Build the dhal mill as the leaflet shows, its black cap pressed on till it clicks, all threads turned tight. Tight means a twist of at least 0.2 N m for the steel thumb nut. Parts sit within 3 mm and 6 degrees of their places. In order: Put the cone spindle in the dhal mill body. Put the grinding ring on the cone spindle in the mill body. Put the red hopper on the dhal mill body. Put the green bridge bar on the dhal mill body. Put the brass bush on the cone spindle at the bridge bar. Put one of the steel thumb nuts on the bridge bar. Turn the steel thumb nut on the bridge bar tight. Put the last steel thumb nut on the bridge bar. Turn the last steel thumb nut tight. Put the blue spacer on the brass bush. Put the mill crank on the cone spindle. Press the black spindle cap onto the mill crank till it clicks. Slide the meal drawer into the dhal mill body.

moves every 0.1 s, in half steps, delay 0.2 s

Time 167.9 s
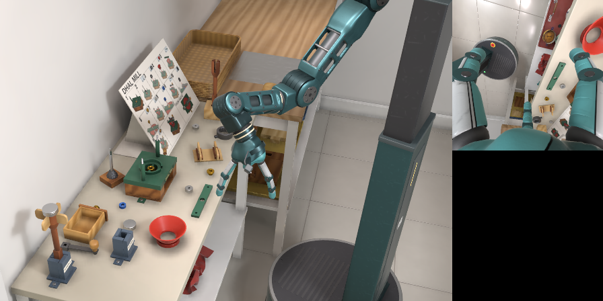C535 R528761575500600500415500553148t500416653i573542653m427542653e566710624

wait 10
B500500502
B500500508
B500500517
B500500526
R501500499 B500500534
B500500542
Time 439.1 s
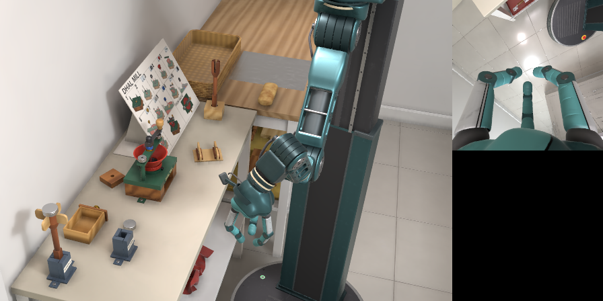C535 R529740499500600501596500529024t500480652i517510653m482510653e563724553

B500500546
B500500540
B500500533
B500500526
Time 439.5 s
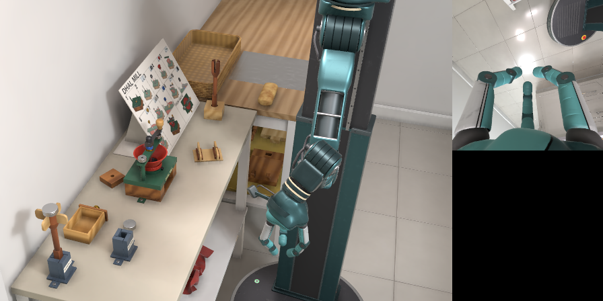C535 R547740491500600501590500543024t500480652i517510653m482510653e573724549

R497500500 B500500519
B500500512
hold
B505500501
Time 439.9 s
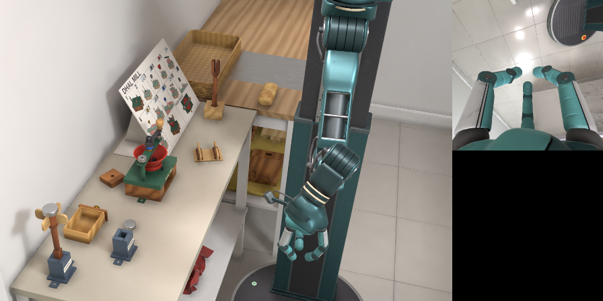C535 R555740489500600501587500549024t500480652i517510653m482510653e578724548

B514500500
R499500499 B526500500
B536500500
B545500500
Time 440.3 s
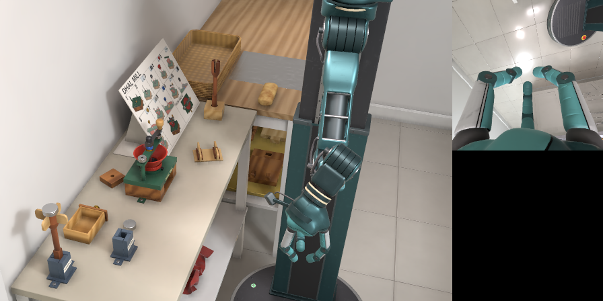C535 R555740486500600500587500550024t500480652i517510653m482510653e578724546

B553500500
B560500500
B565500500
B569500500
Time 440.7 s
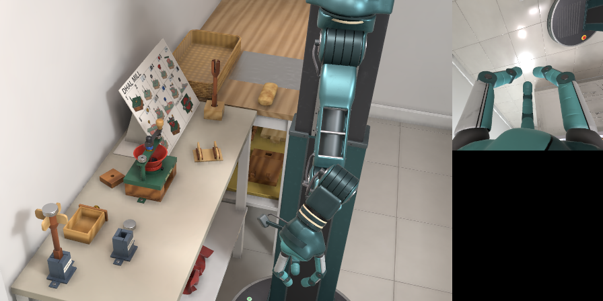C535 R550740467500600500587500550024t500480652i517510653m482510653e573724529

B571500500
B572500500
B570500500
B568500500
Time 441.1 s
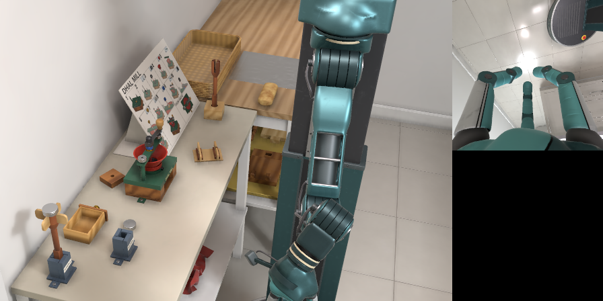C535 R543740443500600500587500550024t500480652i517510653m482510653e566724502

B563500500
B557500500
B549500500
B541500500
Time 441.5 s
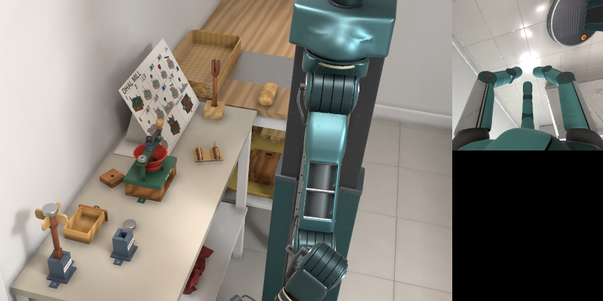C535 R536740415500600501587500550024t500480652i517510653m482510653e558724474

B532500500
B522500500
B510500500
B502500498
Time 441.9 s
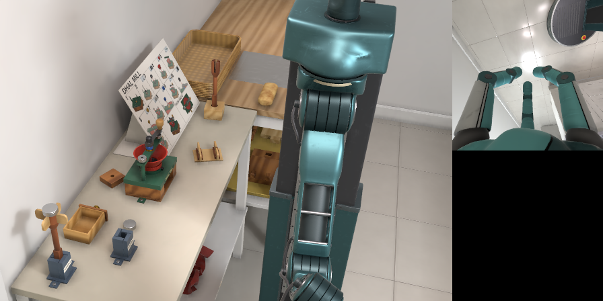C535 R531740396500600501587500550024t500480652i517510653m482510653e554724457

B499500493
B500500485
B500500477
B500500470
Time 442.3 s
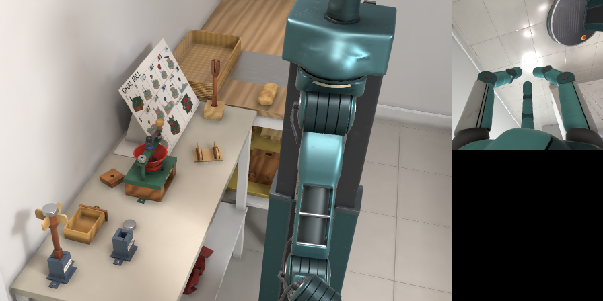C535 R530740396500600501587500549024t500480652i517510653m482510653e553724455

B500500464
R499500501 B500500458
B500500451
B500500445
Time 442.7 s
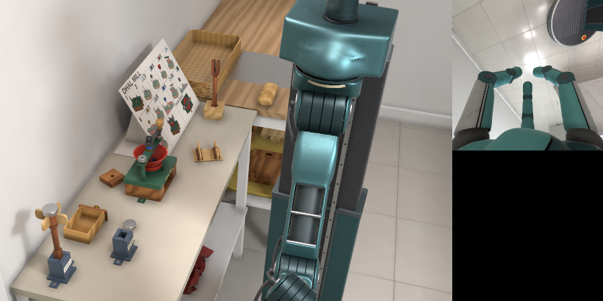C535 R518740399500600501591500541024t500480652i517510653m482510653e547724456

R499500501 B500500440
B500500435
R497500500500502500500 B500500430
B500500425
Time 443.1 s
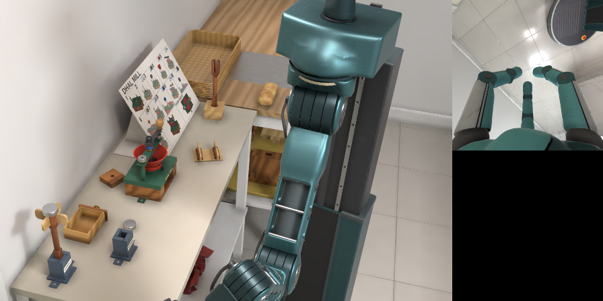C535 R499740409500600501597500526024t500480652i517510653m482510653e538724459

B500500422
B500500419
R500500500 B500500416
B500500414
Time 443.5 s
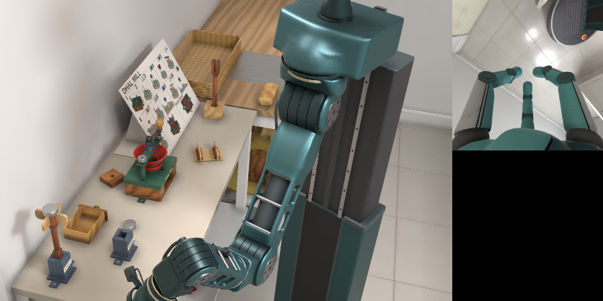C535 R476740426500600501600500503024t500480652i517510653m482510653e525724467

B500500412
B500500412
B500500411
B500500411
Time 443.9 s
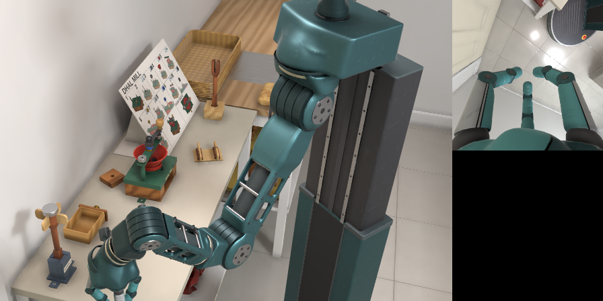C535 R455740451500600501598500479024t500480652i517510653m482510653e513724478

B500500412
B500500413
B500500415
B500500418
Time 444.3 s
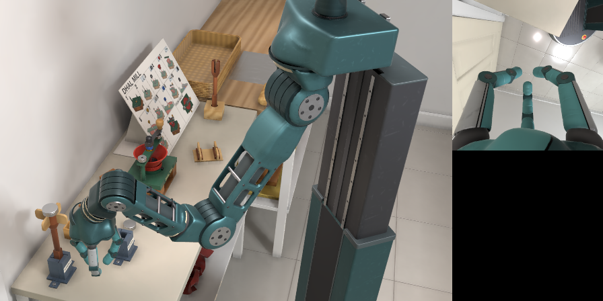C535 R441740481500600500589500455024t500480652i517510653m482510653e504724492

B500500422
B500500426
B500500430
B500500435
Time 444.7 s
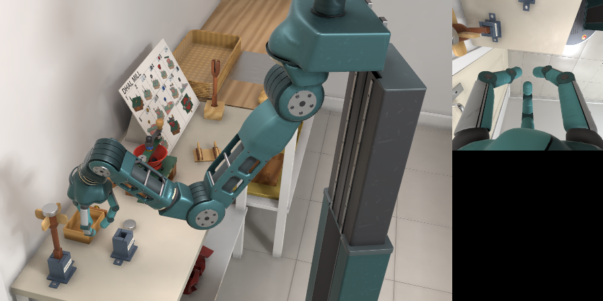C535 R436740507500600500578500437024t500480652i517510653m482510653e499724508

B500500439
B500500446
B500500451
R500500497 B500500458
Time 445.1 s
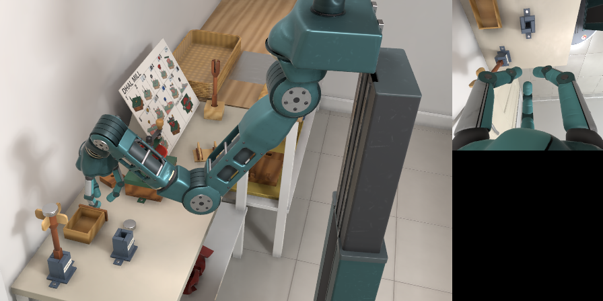C535 R436740535501600500563500422024t500480652i517510653m482510653e498724521

B500500464
B500500471
B500500478
B500500485
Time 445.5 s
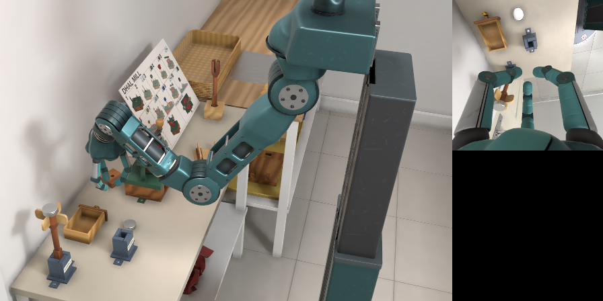C535 R438740550500600500553500415024t500480652i517510653m482510653e498724529

R500500497500498500500 B500500492
hold
hold
R500498500
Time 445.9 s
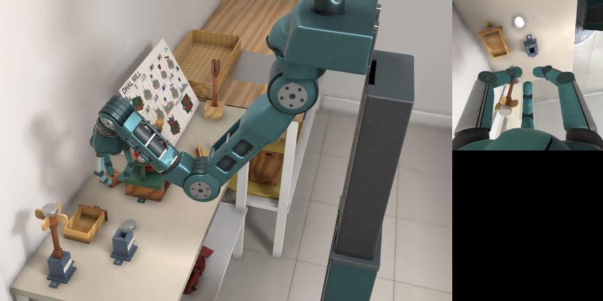C535 R439740554501600500550500414024t500480652i517510653m482510653e499724532

R500486500t500497500i503502500m498501500
R497474503
R487478512500498500500t500498500i502501500m498501500
R475492526500494500500
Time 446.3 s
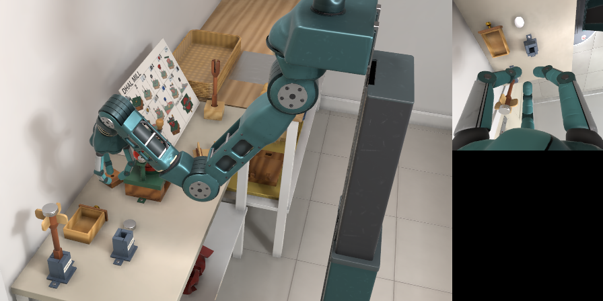C535 R439738554501600500551500414026t500478652i518511653m482511653e498724532

R462518541500490500500
R453542552500490500500
R451560559500488500500
R451564562500488503500
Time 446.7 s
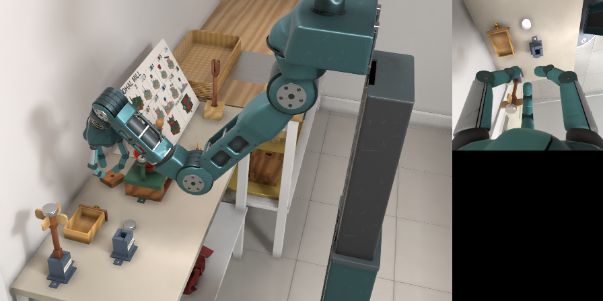C535 R433739560501600500555500416029t500477652i520511653m480511653e495721535

R453566566500488503500
R453566566500488503500
R455566567500488503500
R460568562500488503500
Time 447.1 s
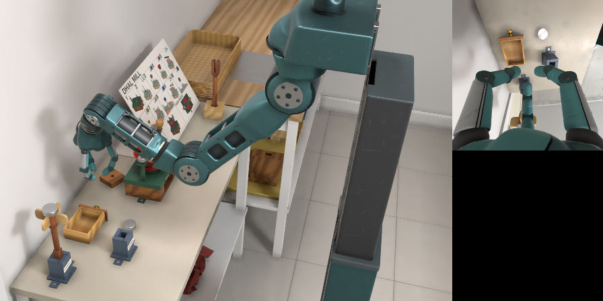C535 R423752573501600500562499421029t500477652i520511653m480511653e493719541

R469568551501490501500
R479564539501494501500
R488552522
R495538510501498504500
